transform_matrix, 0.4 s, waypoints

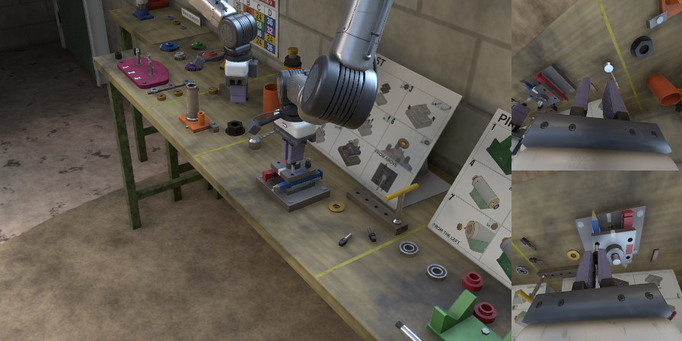R -15 -29 128, 0 0 -100, 4 100 0, 9. L 0 219 179, 0 -1 -100, 68 73 -1, 24. Base. Camera -717 -904 818, 47 69 -55, 82 -57 -1
right matrix: -0.999 0.041 0.000 -0.015 0.041 0.999 0.000 -0.029 0.000 0.000 -1.000 0.128; gripper: 0.009
left matrix: -0.733 0.680 -0.004 0.000 0.680 0.733 -0.005 0.219 -0.001 -0.007 -1.000 0.179; gripper: 0.024
base: 0.000 0.000 0.000

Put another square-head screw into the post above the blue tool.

right matrix: -0.998 -0.067 0.000 -0.014 -0.067 0.998 0.001 -0.028 0.000 0.001 -1.000 0.118; gripper: 0.000
